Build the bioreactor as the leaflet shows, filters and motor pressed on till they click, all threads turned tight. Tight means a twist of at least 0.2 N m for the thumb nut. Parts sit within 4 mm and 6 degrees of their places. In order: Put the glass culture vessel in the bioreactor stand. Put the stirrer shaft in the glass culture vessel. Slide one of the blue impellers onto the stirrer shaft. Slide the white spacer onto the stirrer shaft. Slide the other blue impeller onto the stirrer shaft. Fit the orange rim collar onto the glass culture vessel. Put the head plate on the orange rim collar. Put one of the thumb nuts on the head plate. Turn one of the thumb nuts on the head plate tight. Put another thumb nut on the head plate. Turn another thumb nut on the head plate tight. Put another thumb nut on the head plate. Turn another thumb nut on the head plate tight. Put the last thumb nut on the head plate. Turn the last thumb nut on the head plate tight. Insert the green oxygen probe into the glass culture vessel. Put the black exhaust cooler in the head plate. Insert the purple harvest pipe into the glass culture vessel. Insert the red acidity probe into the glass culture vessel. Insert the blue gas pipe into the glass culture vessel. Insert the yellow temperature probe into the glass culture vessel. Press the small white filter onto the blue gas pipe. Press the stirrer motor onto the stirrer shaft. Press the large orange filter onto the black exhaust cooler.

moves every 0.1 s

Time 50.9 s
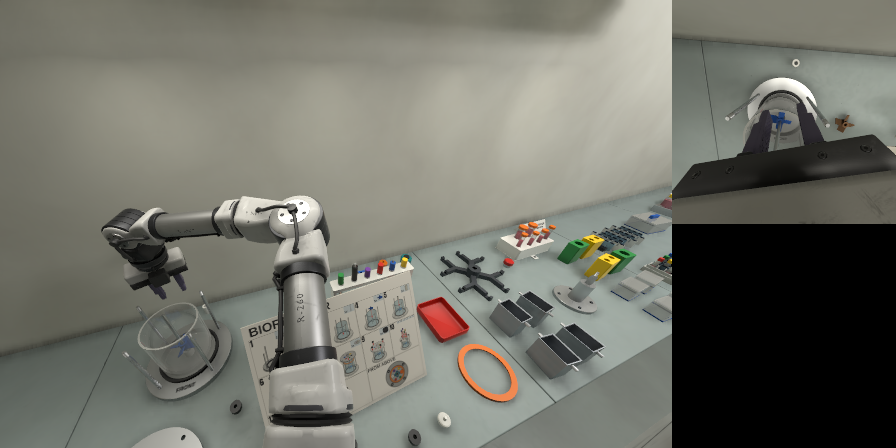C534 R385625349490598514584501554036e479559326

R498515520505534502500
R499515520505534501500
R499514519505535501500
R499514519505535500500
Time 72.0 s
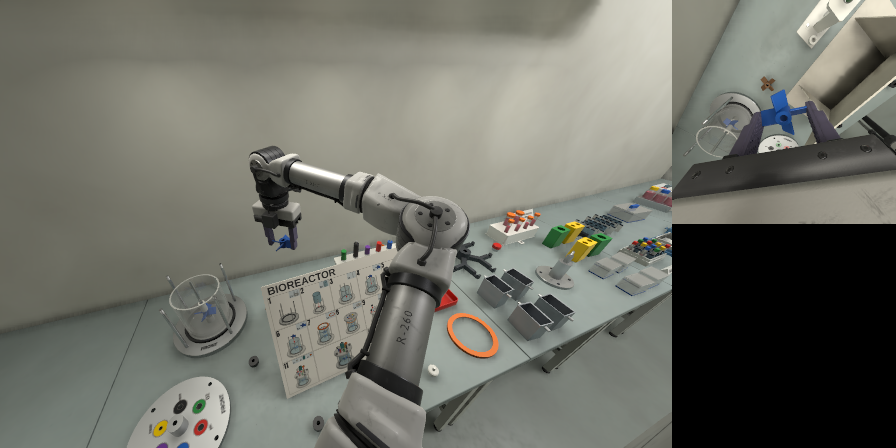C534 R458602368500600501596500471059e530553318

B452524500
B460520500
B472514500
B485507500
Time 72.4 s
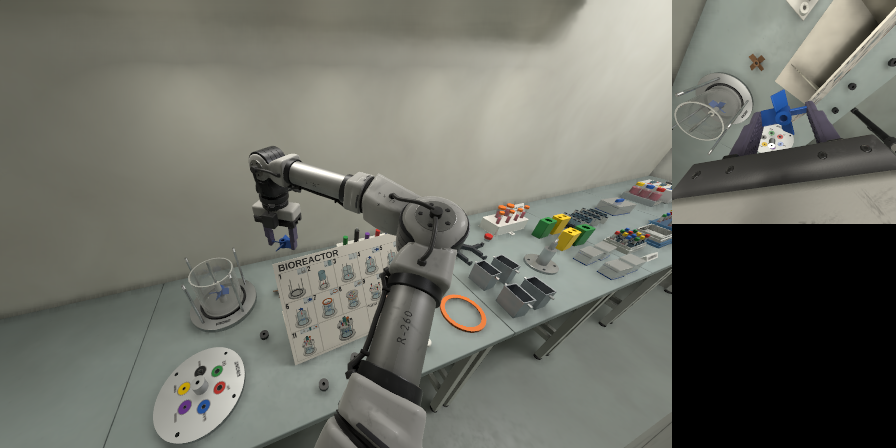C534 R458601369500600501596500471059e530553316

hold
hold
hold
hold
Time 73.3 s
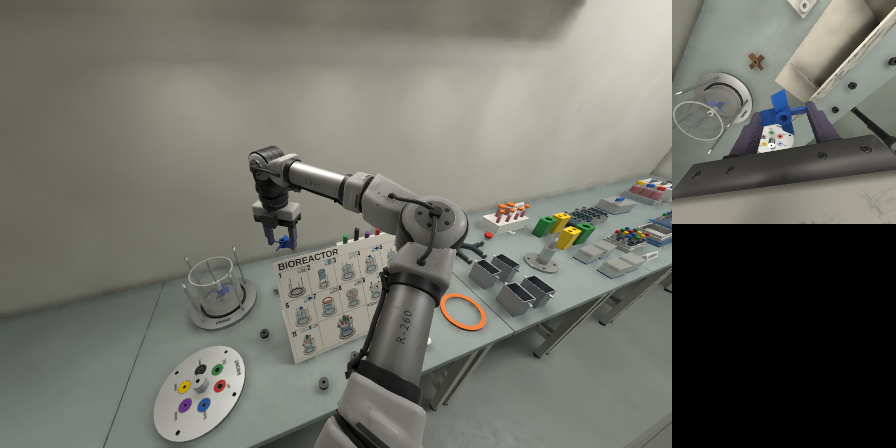C534 R457602369500600501596500471059e529553315

R469501500
R456501501500501500500
R445501501
R439501501
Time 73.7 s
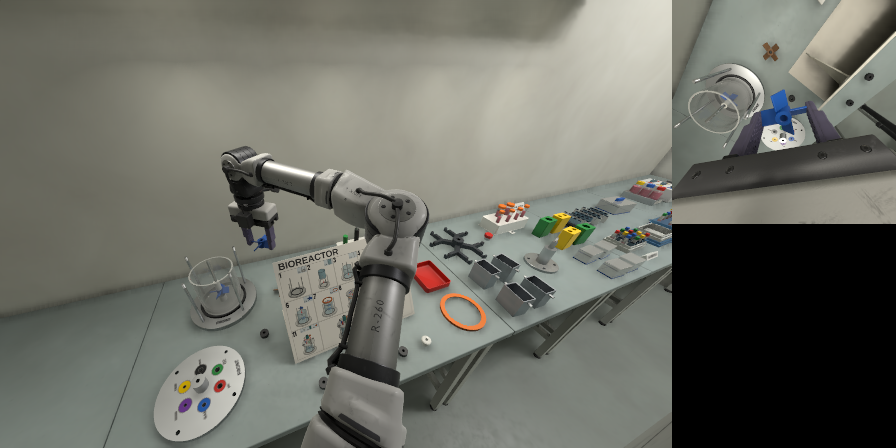C534 R440602369500600500595500470059e515553321

R436501501
R436501501501501500500
R437501501
R439502501
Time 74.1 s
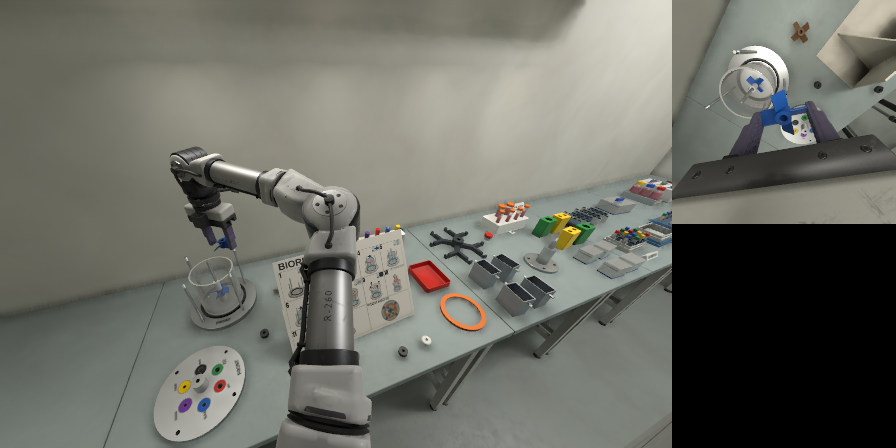C534 R412602369500600500595500469059e490554325

R445508501500501500500
R454516501
R470526501
R484531500
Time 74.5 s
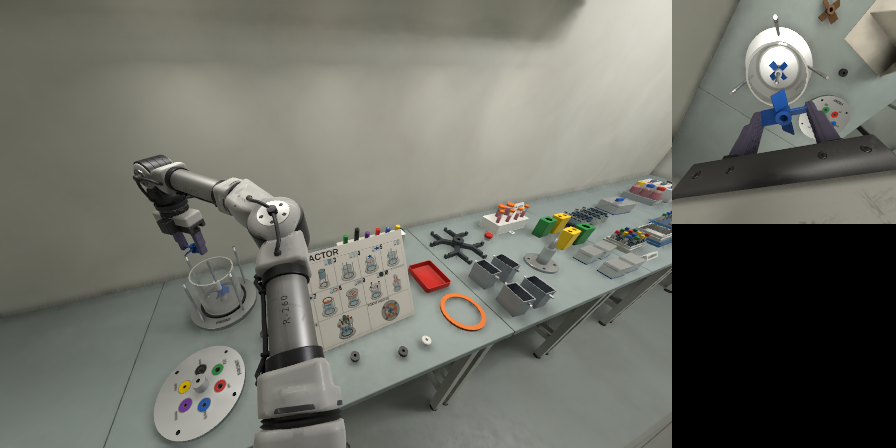C534 R393608370501600500595499468059e470560325

R495526500
R499517500
R500509500
R500505500
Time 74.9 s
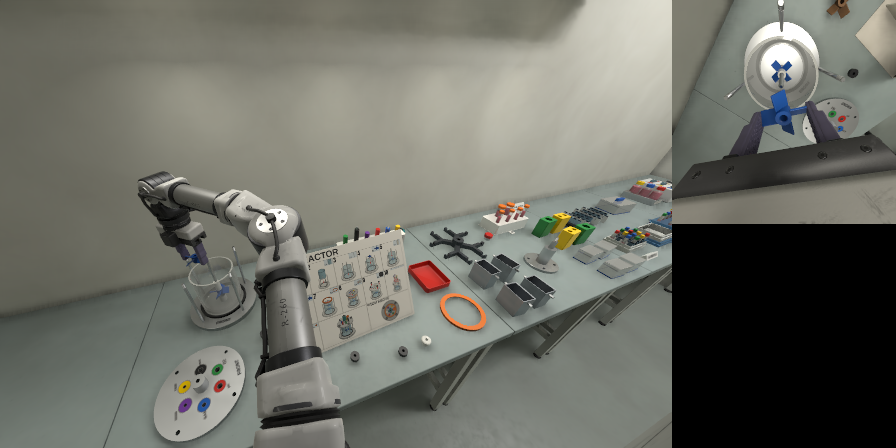C534 R391617370500600500595500468059e469564326

hold
hold
hold
R502502504501500500500
R504505509
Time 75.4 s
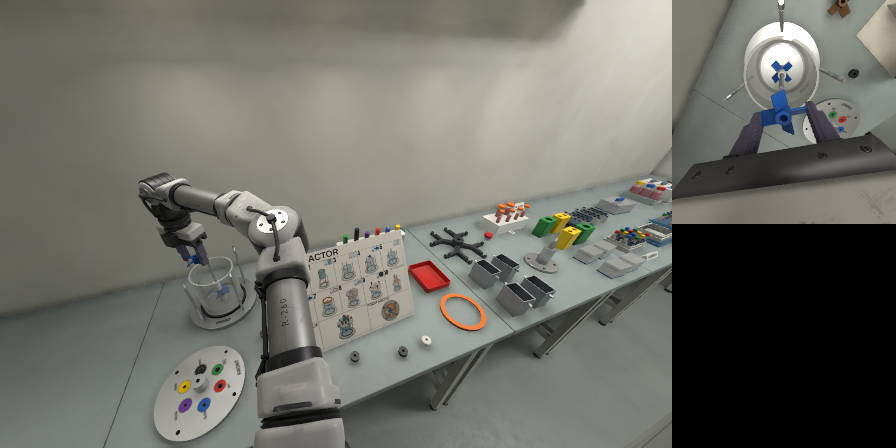C534 R391618370500600501595500468059e470564326

R506508513501500500500
R506510514502500499500
R504510510
R501510504
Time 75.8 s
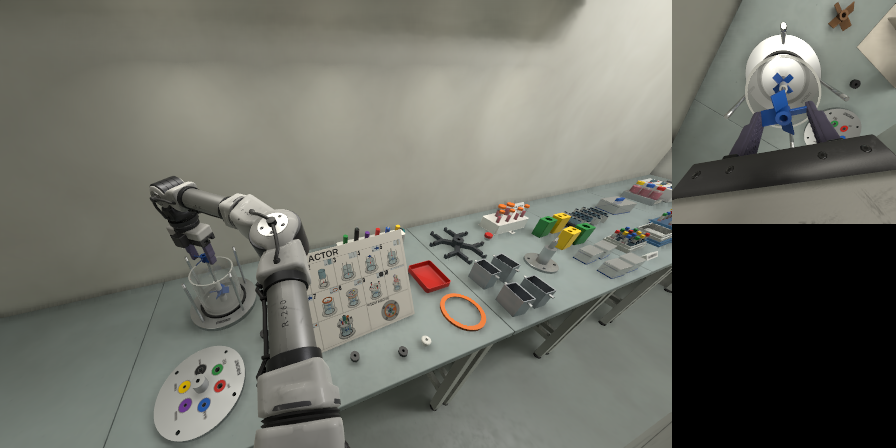C534 R394622375501600503595500468059e469566327

R501513501
R501517500
R500525500
R499531501
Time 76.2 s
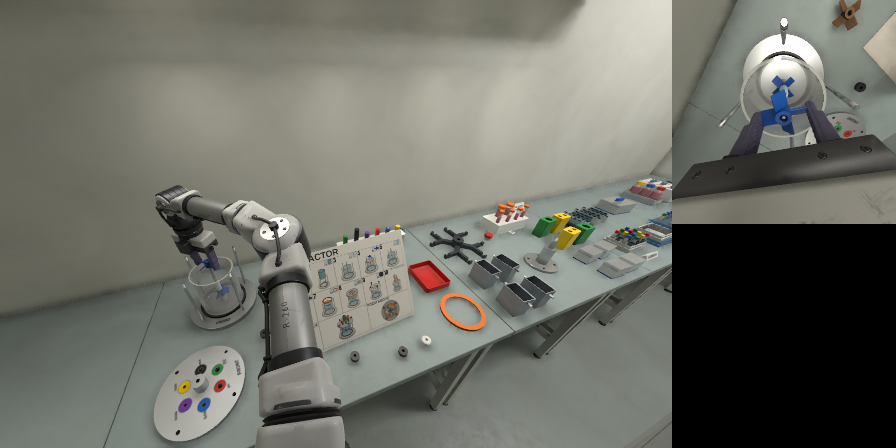C534 R394629376501600503595500468059e470570328

R499533501
R499530501
R500522500
R500513499
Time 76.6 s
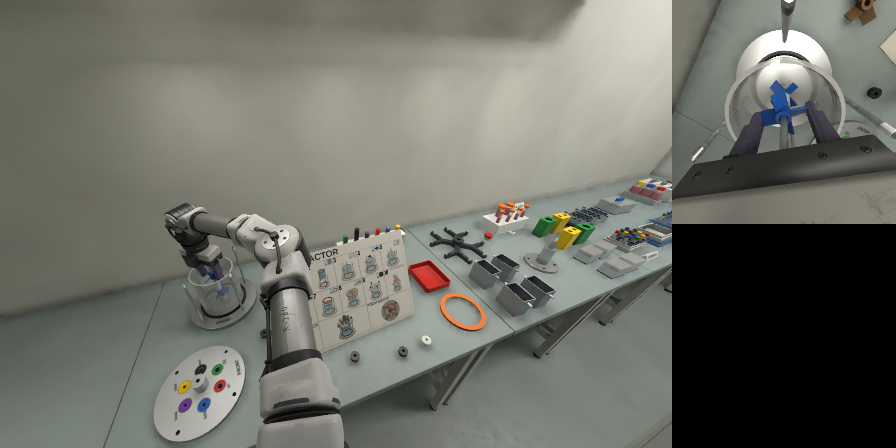C534 R393642376501600503595500468059e469576328

hold
R500501500
R500500501
hold
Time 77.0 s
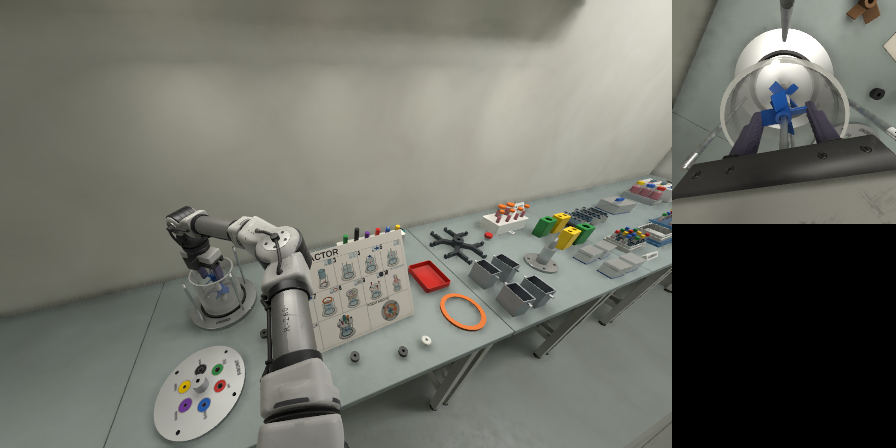C534 R393643376501600503595500468059e469576328

R500500500500500500511
hold
hold
hold
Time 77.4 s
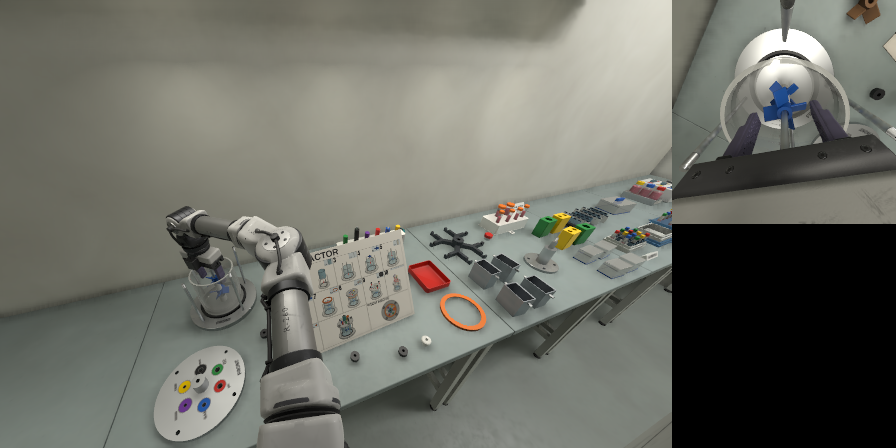C534 R393643376501600503595500468070e469576328

hold
hold
hold
R500493500
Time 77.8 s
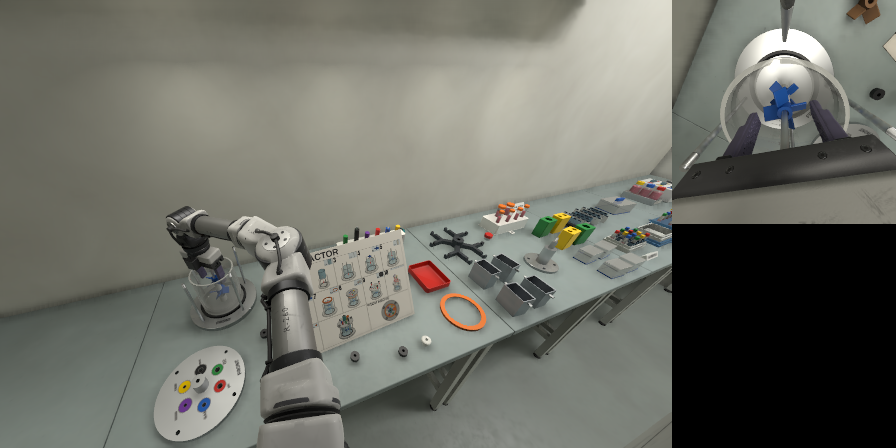C534 R393643376501600503595500468070e469576328

R500483500
R500467500
R501455500500500500466
R509451501
